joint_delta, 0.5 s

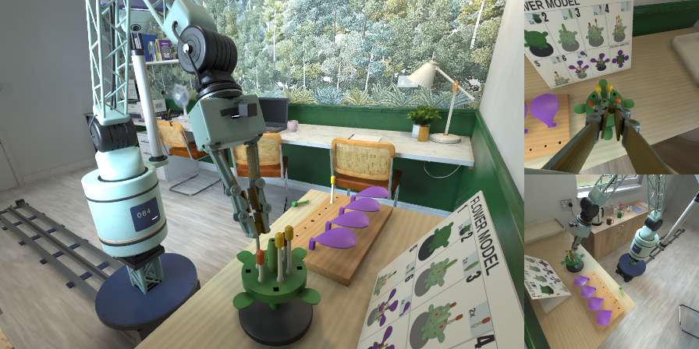R joints 11 29 106 -14 21 24, 866 -193 216, 38 -16 -91, -39 -92 0, 14. Torso joints 31. Camera 1132 -547 493, -53 76 -37, 83 56 -4

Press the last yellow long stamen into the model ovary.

R500494499507506494514
